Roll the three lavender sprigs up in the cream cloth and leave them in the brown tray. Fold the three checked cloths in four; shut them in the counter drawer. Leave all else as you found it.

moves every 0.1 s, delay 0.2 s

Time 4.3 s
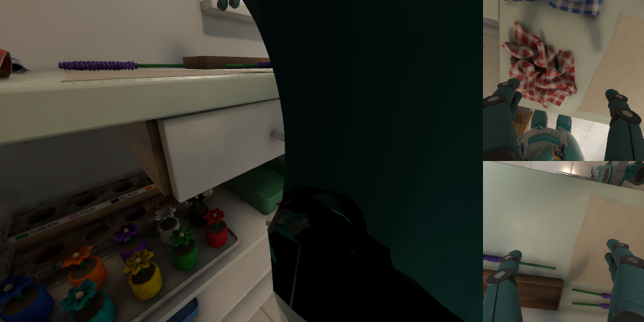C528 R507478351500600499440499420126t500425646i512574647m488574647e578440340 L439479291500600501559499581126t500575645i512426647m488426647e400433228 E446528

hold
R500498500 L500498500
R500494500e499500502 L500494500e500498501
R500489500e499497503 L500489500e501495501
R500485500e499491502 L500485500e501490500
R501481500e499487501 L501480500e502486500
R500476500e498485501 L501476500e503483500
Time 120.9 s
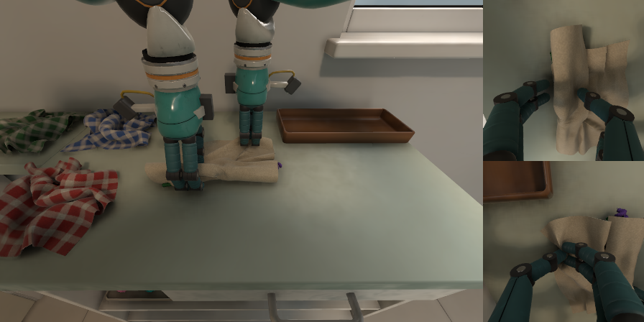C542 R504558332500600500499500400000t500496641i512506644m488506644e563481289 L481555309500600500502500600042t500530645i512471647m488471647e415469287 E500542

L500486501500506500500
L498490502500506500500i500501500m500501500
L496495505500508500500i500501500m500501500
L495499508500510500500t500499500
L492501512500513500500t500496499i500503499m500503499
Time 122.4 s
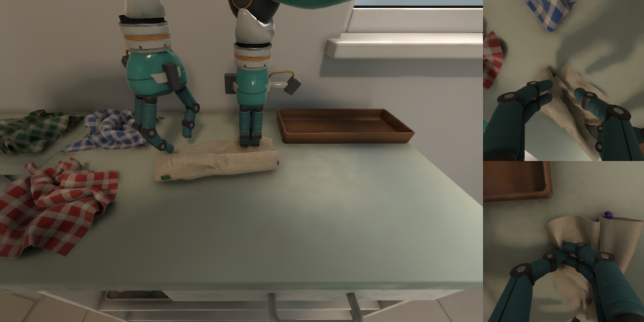C542 R504558332500600500499500400000t500496641i512506644m488506644e563481289 L469549326500600500563500578033t500525645i512476646m488475646e411466286 E500542

L499507502500506500500t500496499i500503499m500503499
L500505501t500495499i500504499m500503499
L500502500501501500500t500501500i500499500m500500501
Lt500503501i500498501m500499501
L500500500
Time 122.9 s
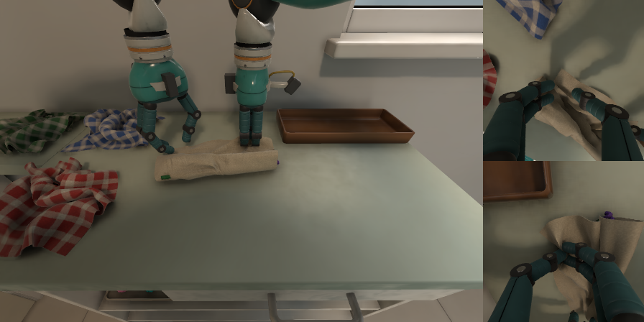C542 R504558332500600500499500400000t500496641i512506644m488506644e563481289 L468553327500600500571500570025t500521644i512479645m488478645e412468286 E500542

hold
hold
L501500500500505500500
L501500501500510500500
L501500501500513500500
L501501501499515500500t500499500m500501500
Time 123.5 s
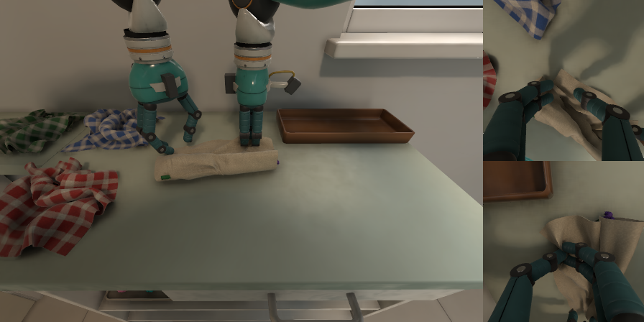C542 R504558332500600500499500400000t500496641i512506644m488506644e563481289 L468553327500600500573500568030t500524645i512477646m488477647e412468286 E500542

L501502501499517500500m500501500
L501502501500518499500m500500501
L501501501500518499500m500499500
L501501501500518500500i500501500m500501500
L501502502500518500500m500500499
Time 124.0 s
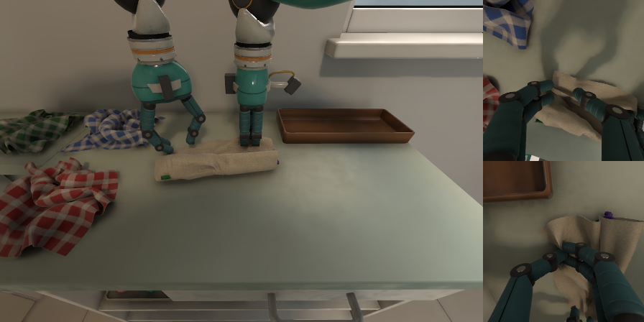C542 R504558332500600500499500400000t500496641i512506644m488506644e563481289 L469554328500600500590500544029t500523645i512477646m488478647e413469286 E500542

L501502502500517500500
L501502501500514500500
L501502501500512500500
L500503500500508500500
L500503500500505500500
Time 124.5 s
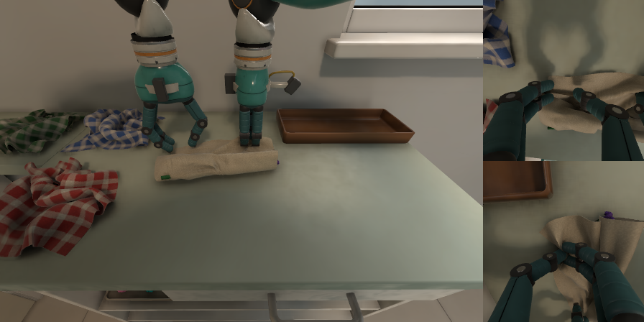C542 R504558332500600500499500400000t500496641i512506644m488506644e563481289 L469554329500600500599500513028t500523645i512478646m488478646e414470286 E500542

L500503500
L500504500500501500500
L500504500
L500504500
hold
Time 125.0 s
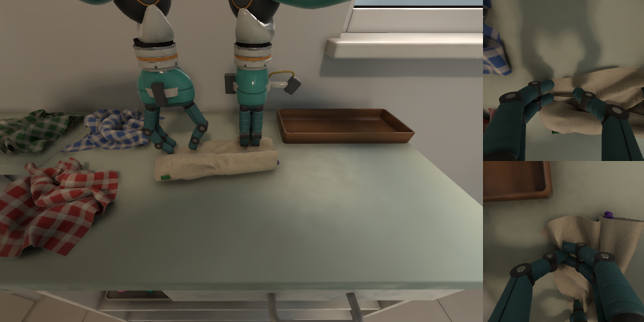C542 R504558332500600500499500400000t500496641i512506644m488506644e563481289 L469556329500600500600500504028t500523645i512478646m488478646e414471286 E500542

L500501500
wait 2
L500501500
L500502500
L500503500
L500503500
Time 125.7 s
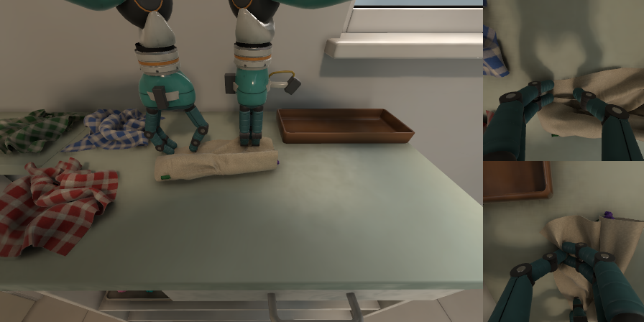C542 R504558332500600500499500400000t500496641i512506644m488506644e563481289 L469557329500600500600500504028t500523645i512478646m488478646e415472286 E500542

hold
Lm500500501
Lt500501501
Li500499501
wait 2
Lt500494498i500505499m500505499
Lt500487496i500510497m500510497
L499503500t500485494i500512496m500512496
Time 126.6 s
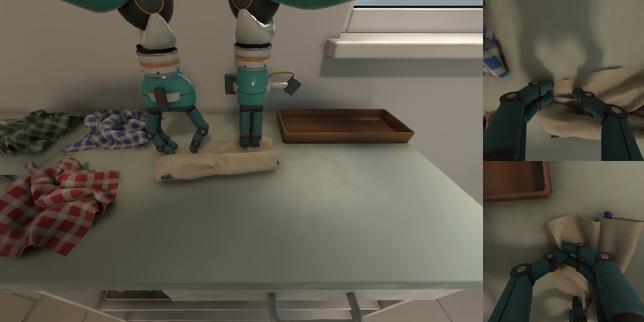C542 R504558332500600500499500400000t500496641i512506644m488506644e563481289 L469558329500600500600500504028t500522646i512478647m488478647e415472286 E500542

Lt500486495i500511497m500511497
Lm500508498
Lt500495499i500505499
L499501500t500498501i500503500m500503500
hold
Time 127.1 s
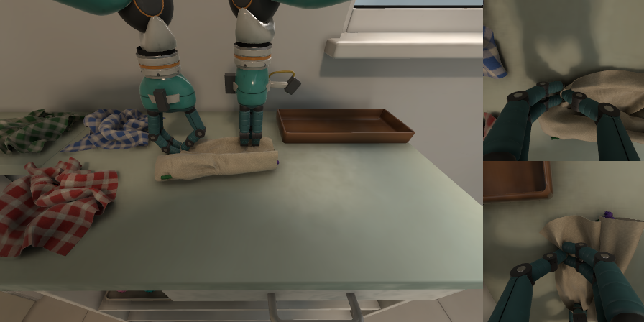C542 R504558332500600500499500400000t500496641i512506644m488506644e563481289 L469558329500600500600500504000t500505640i512491643m488491643e415472286 E500542

Lm500502500
L498501500t500496499i500504500m500504500
Lt500495498i500505499m500505499
hold
Lt500493497i500506498m500506498
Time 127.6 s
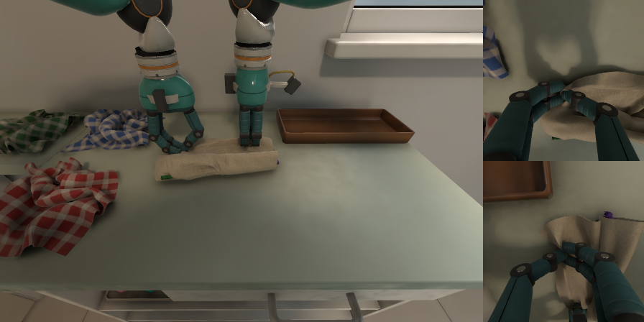C542 R504558332500600500499500400000t500496641i512506644m488506644e563481289 L469559329500600500600500504000t500505641i512493644m488493643e415472286 E500542

L499501500t500490496i500508497m500507497
Lt500487494i500510496m500510496
Lt500484491i500513494m500512494
Lt500483490i500514493m500513494
Lm500513494
hold
hold
Li500515493m500513494
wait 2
R500497500501500500500 L499498500
R500493498502500500500 L499494500t500483490
R500490497503500500500 L499489500
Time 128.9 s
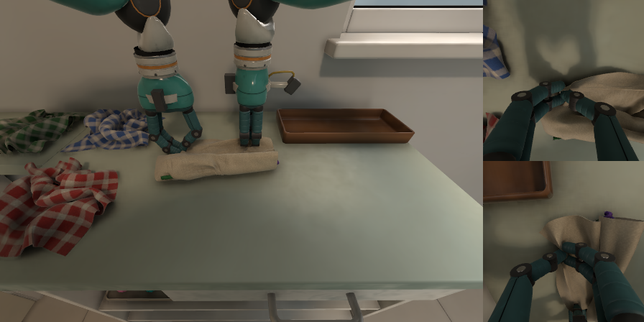C542 R504558332500600500499500400000t500496641i512506644m488506644e563481289 L468558329500600500600500504000t500504642i512494644m488495644e414472286 E500542

R500488496503500500500 L499487499
R500488495503500500500 L498487498
R500489494504500500500 L498487498
R500491493504500500500 L498489497501500500500
R500492491504500500500 L498490494502500500500
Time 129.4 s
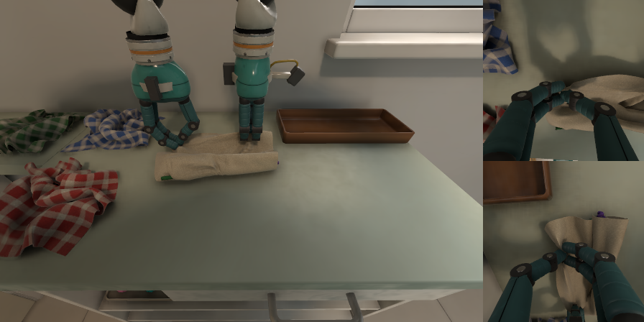C542 R504553330500600505499505400000t500496641i512506644m488506644e567477289 L468553329500600500600500504000t500504642i512494644m488495644e412469286 E500542

R500492489505501500500 L498491492503500500500
R500492487505500500500 L498491490503500500500e491488497
R500493486505500500500 L498492489504500500500
R500494487505500500500 L499493489504500500500
R500495489504500499500 L499493490504500500500
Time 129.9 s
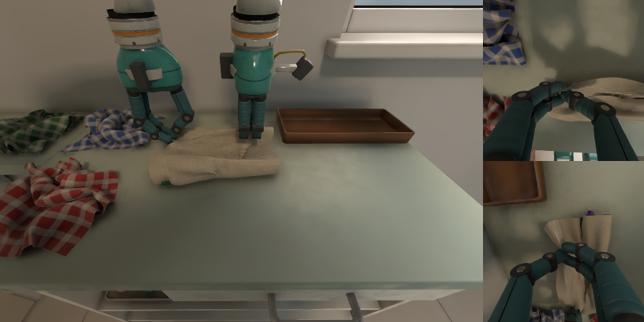C542 R504548325500599514499514401000t500496641i512506644m488506644e572474289 L467547325500600504600500504000t500504642i512494644m488495644e408464284 E500542

R500497491503500499500 L499495492503500500500
R500499495
L499500499
R501500500 Lm500513493
hold
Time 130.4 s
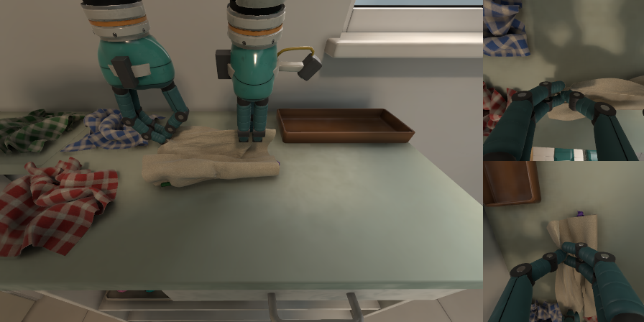C542 R504545320500598521499521402000t500496641i512506644m488506644e575472289 L466544321500599511600499504000t500504642i512494644m488495644e404460282 E500542

hold
hold
hold
hold
hold
